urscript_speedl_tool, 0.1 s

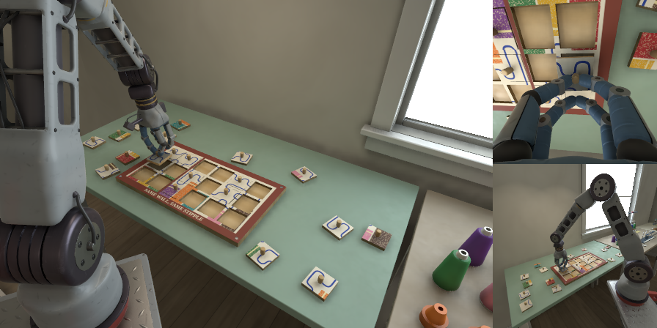R -260 539 816, 12 99 2, -83 9 55, 6, tips 18 -9 146, 18 12 146, -18 6 146, -18 -4 146. Base. Camera 604, 1 59 81, 100 -1 0

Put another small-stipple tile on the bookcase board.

speedl(in_tool([0.004, 0.016, 0.050, 0.00, 0.00, 0.00]), a=5)
rq_move(255)
set_thumb([0.000, 0.000, 0.000])
set_index([0.000, 0.000, 0.000])
set_middle([0.000, 0.000, 0.000])
set_ring([0.000, 0.000, 0.000])
set_base([0.000, 0.000, 0.00])
